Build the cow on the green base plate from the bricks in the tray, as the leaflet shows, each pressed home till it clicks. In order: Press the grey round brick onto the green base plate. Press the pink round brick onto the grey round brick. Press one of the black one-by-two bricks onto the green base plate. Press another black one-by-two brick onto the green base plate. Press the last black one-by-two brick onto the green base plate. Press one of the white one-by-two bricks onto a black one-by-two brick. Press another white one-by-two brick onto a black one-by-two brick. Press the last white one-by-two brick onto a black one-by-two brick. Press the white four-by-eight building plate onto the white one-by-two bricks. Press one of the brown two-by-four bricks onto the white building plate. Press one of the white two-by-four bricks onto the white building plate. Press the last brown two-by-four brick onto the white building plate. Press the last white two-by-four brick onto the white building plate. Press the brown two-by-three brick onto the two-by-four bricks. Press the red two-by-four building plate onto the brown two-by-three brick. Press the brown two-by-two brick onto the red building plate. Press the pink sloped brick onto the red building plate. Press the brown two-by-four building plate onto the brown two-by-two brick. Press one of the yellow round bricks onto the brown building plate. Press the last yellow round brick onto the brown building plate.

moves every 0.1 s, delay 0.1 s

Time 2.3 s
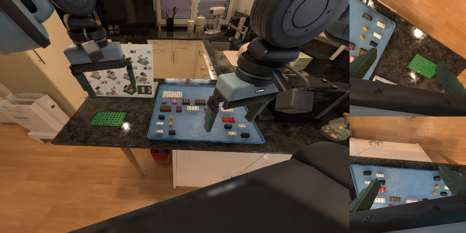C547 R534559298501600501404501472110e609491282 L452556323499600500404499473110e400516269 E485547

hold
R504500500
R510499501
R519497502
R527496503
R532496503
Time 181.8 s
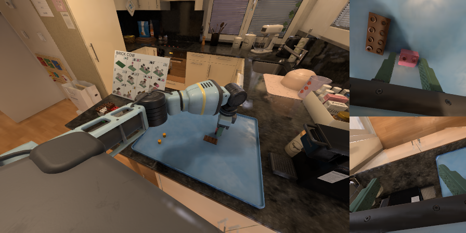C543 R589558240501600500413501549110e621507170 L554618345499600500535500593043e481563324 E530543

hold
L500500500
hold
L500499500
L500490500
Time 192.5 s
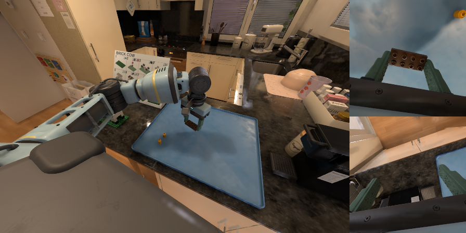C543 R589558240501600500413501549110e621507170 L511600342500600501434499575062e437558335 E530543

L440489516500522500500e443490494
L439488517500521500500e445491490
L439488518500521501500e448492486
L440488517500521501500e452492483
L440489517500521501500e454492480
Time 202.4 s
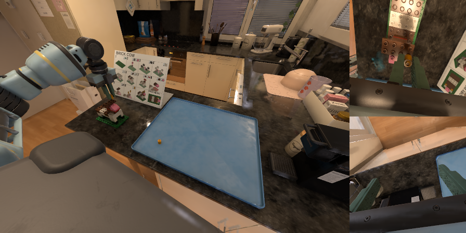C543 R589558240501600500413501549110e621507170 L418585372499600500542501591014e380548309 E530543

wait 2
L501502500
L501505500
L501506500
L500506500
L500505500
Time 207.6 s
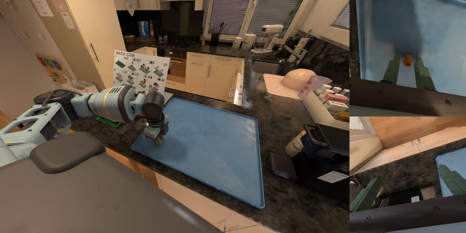C543 R589558240501600500413501549110e621507170 L480618329500600500542500591027e404563325 E530543

hold
hold
L500499500
L500491500
L499482501
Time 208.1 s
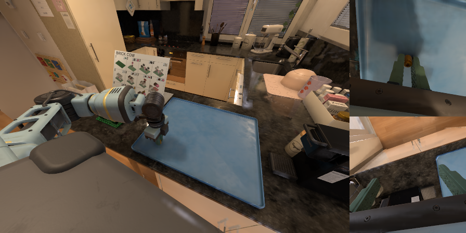C543 R589558240501600500413501549110e621507170 L480617329500600500542500591014e404562325 E530543

L494470503
L487462506e489480497
L474462513
L462466519
L455470522
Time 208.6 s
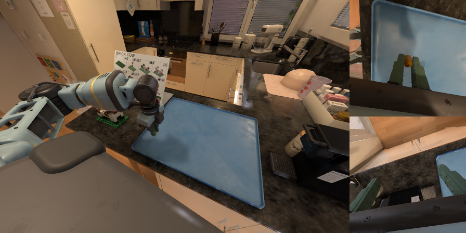C543 R589559240501600500413501549110e621507170 L472600333500600500542500591014e395554321 E530543

L454472523
L453473523
L453474524
L453476524
L452478524
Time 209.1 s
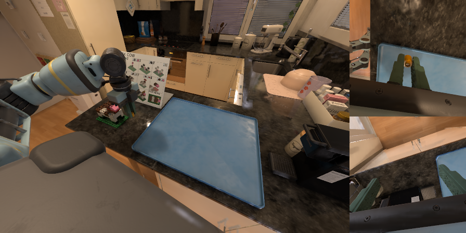C543 R589559240501600500413501549110e621507170 L446585345500600500542500591014e380548309 E530543

L451483525
L450489525
L451498524
L456505522501500501500
L470512515
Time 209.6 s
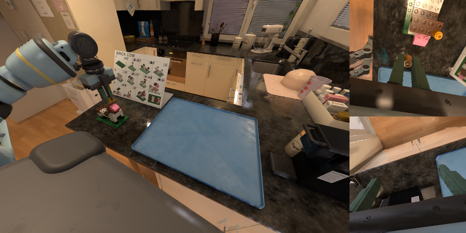C543 R589559240501600500413501549110e621507170 L420579358500600499542501591014e374546301 E530543

L485516508
L495513503
L499508501
L500504500
L500502500
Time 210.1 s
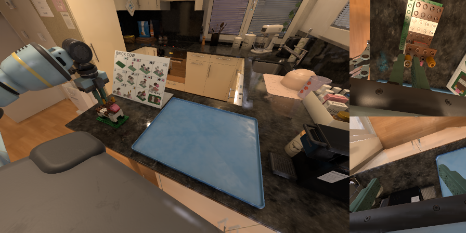C543 R589559240501600500413501549110e621507170 L413585361499600500542500591014e372546299 E530543

hold
hold
hold
L501502500
L501505500
L501506501
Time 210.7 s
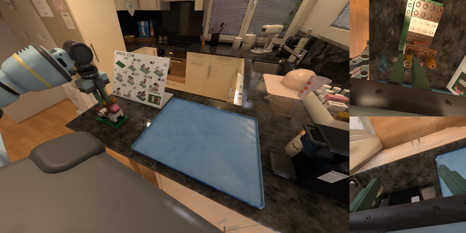C543 R589559240501600500413501549110e621507170 L414586361499600500542500591014e372546299 E530543

L500505501
L500505500
L500505500
L500503500
hold
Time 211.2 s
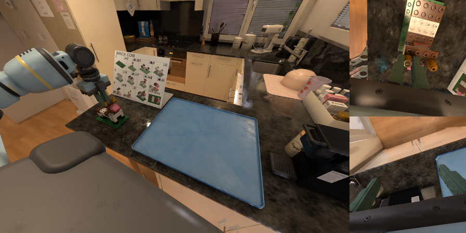C543 R589559240501600500413501549110e621507171 L414588362499600500542500591014e372547299 E530543

hold
L500502500
L500500500
L500499500
L500497500
hold
L501498499
hold
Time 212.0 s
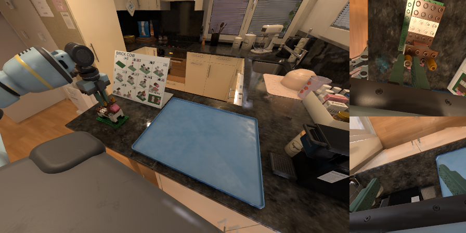C543 R589559240501600500413501549110e621507170 L414587361499600500542500591014e372547299 E530543

L500500500
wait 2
L500501500
L500503500
L500505500
L499505500
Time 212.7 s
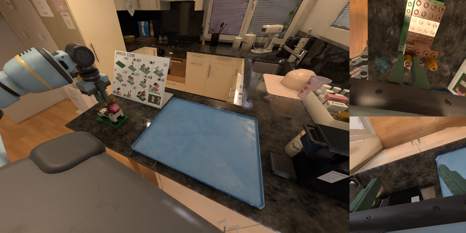C543 R589559240501600500413501549110e621507170 L414588361499600500542500591014e372547299 E530543

hold
hold
hold
L500504500
L500505500
L499504500
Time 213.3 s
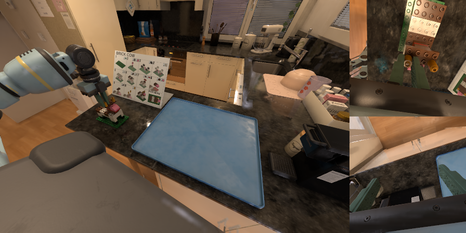C543 R589559240501600500413501549110e621507170 L414589361499600500542500591014e372547299 E530543

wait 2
L500502500
L500501500
hold
L500501500500500500510
L500501500500500500508
hold
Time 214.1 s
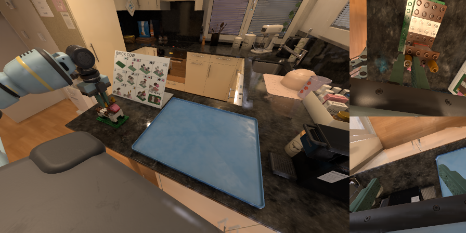C543 R589559240501600500413501549110e621507170 L414589361499600500542500591022e372547299 E530543

hold
L500498500
L500492500
L500485499500500500538
L499477496
L496472491
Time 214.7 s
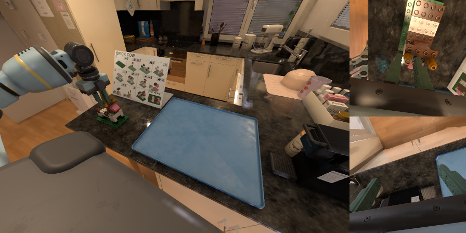C543 R589559240501600500413501549110e621507170 L414585361499600500542500591030e372546299 E530543

L489478479
L483488467e482496472
L482496464e482498468
L485499468e485500470
L489500477
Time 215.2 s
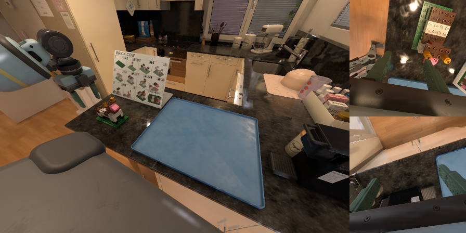C543 R589558240501600500413501549110e621507170 L407576346499600501542500591060e365544285 E530543

L493501485
L496500492
hold
hold
hold
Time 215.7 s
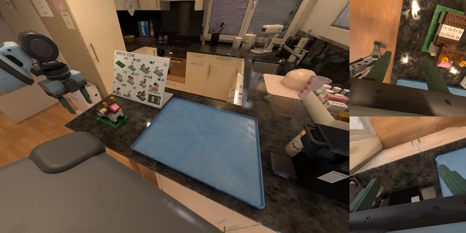C543 R589558240501600500413501549110e621507170 L404576340499600500542500591060e363544281 E530543

hold
hold
hold
hold
hold
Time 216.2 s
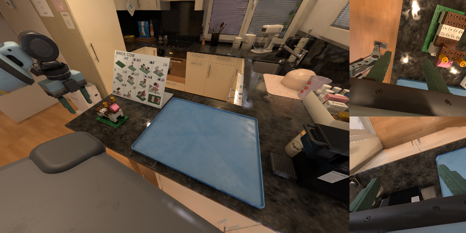C543 R589558240501600500413501549110e621507170 L404576341499600500542500591060e363544281 E530543

hold
hold
hold
hold
hold
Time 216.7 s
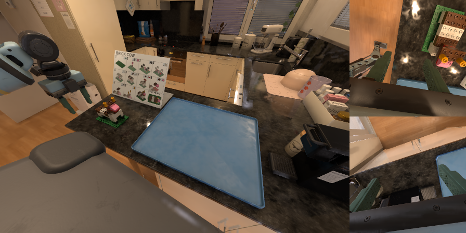C543 R589558240501600500413501549110e621507170 L404576341499600500542500591060e363544281 E530543

done
